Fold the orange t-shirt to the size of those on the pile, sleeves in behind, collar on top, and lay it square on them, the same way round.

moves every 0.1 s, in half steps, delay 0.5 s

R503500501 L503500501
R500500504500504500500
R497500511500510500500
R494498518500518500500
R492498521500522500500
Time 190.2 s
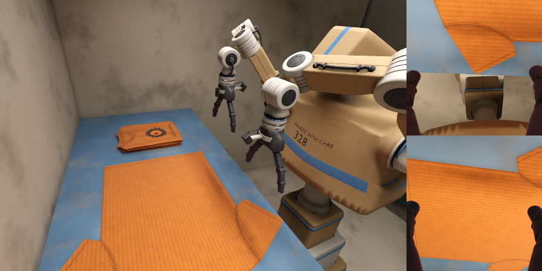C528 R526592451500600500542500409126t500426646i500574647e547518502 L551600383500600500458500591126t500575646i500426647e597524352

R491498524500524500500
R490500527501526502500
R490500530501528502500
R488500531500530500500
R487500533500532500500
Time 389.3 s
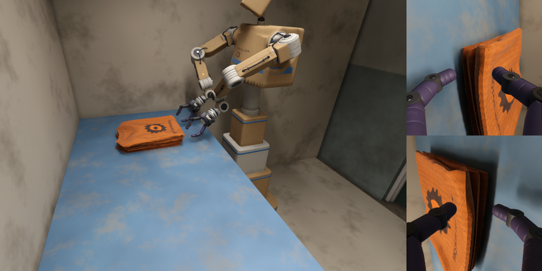C528 R471649587424559472554581524042t500471646i500529647e497561634 L490649537425551458447416492042t500530646i500471647e542568531

R505462501502500492500t500474500i500531499 L504464500505498492500t500526501i500469500
R504458502502500492500t500485500 L506460499505498492500t500515500i500481499
R504456502502500492500t500493500 L507456500505500492500t500507500
R504454502504502491500t500495499 L504454500506502491500t500505499e471436506
R502450503504502491500t500497499 L502450496506500491500t500503499e460406527
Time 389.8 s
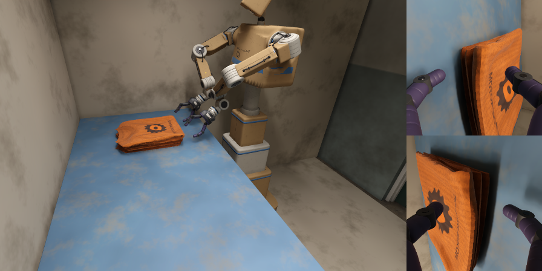C528 R472645587426561474557579524095t500443647i500554648e497556629 L491645537427555459444418490095t500557647i500445648e541566528

R502448503504500491500t500499500 L503446489505498490500t500500499e467404515
R501448502504500491500 L504446488504498488500e483428487
R498446501505500490500 L503444486506498487500e491436470
R497444502504502488500 L502444487509498488500e498438462
R494444501504502488500 L499444487509498488500
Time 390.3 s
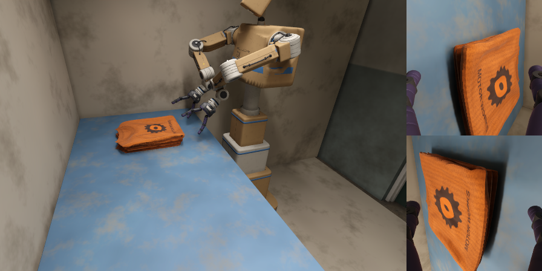C528 R472634588431568476563573526126t500425646i500574647e492548634 L492634537431562463438423486126t500575646i500426647e536554526

R493444500504500488500 L498444485508500486500
R490444499504500488500e491444520 L495444484508500486500
R488444500504500488500e493438516 L494444483509500488500
R486446499504502488500e499434517 L493446481509500488500
R483448499503502486500e501434518 L489448478509500488500
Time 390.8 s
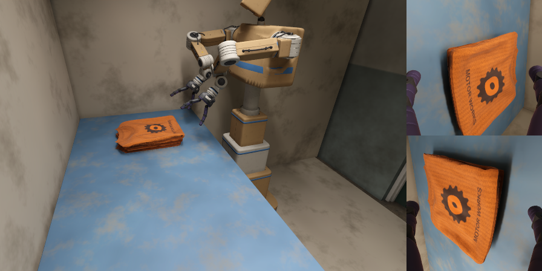C528 R472620589438575478570566528126t500425646i500574647e488536637 L492620534438571466431431480126t500574646i500426647e534536518

R479450496503500486500e502442520 L487450478509500488500e521454462
R477452497504500488500 L486452476509500488500e522446470
R475454497504500488500 L483454475509500488500e522446478
R474456495503500486500 L482456474509500488500e521454480
R472460496503500486500 L479458473509500488500e520470479
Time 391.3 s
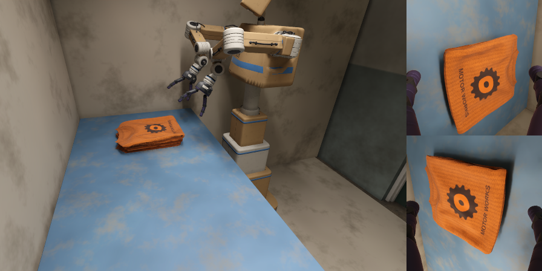C528 R469608588446582481576557530126t500425646i500574647e487524641 L491608530446580472424440476126t500574646i500426647e536525508

R469462495504500488500 L477462474509500488500
R466466495504500491500 L476466472509500488500
R466470495504502491500 L476470472507500489500
R466474495503502489500 L474472472508500490500
R468476494503500489500 L473478474506500491500
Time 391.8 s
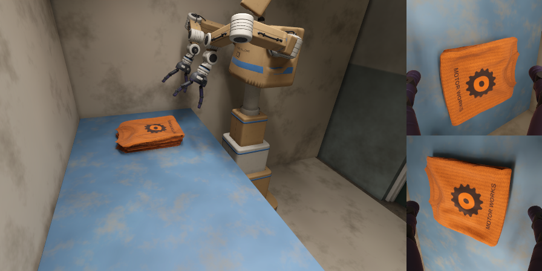C528 R461596587457589484583546532126t500425646i500574647e488512646 L485595523457587478417452472126t500574646i500426647e543511499

R466480495504500491500 L473480474506500491500
R466482495505500492500 L474482476506500491500
R468486494503500493500 L476486475506498491500
R470488493501500495500 L477490477505500492500
R471492494503502493500 L477492481503500493500
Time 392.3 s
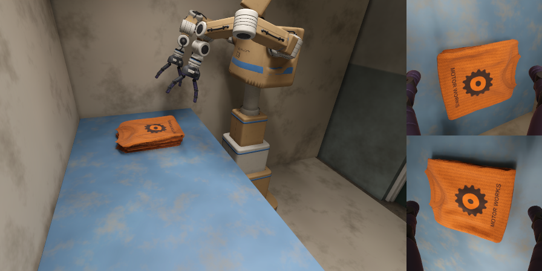C528 R453588586466593487587536532126t500425646i500574647e489509644 L479588516466593485413463469126t500574646i500426647e545509498

R475492494501502495500 L479492485503500493500
R486494497501500497500 L488494488
hold
R501498502 L503498501
hold
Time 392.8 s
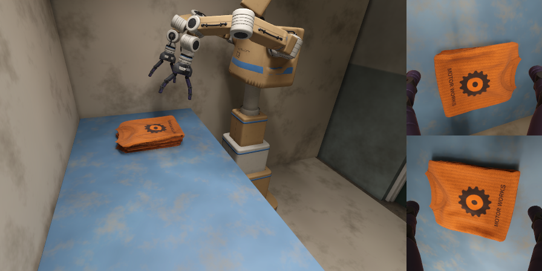C528 R445585584472596490590530533126t500425646i500574647e492509637 L472585510473596490410471467126t500574646i500426647e543509502

hold
hold
hold
hold
hold
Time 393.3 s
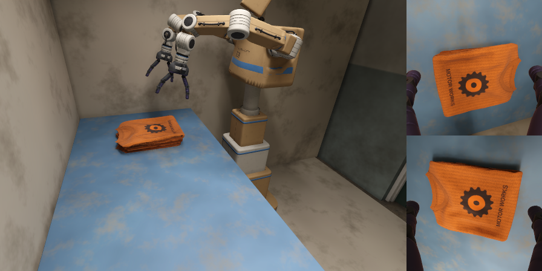C528 R442585583474596491590527533126t500425646i500574647e494511631 L470584508475596491410473467126t500574646i500426647e540510507

hold
hold
hold
hold
hold
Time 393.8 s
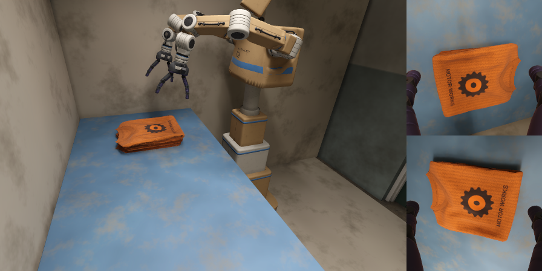C528 R442585583474596491590527533126t500425646i500574647e494511631 L470585508475596491410473467126t500574646i500426647e540510507

hold
hold
hold
hold
hold
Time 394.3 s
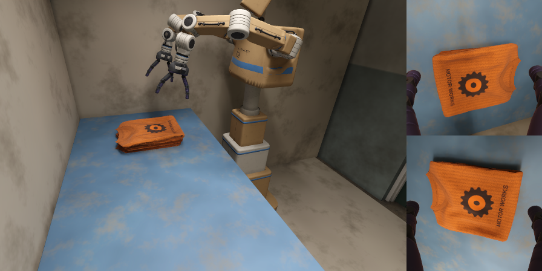C528 R442585583474596491590527533126t500425646i500574647e494511631 L470585508475596491410473467126t500574646i500426647e540510507

done
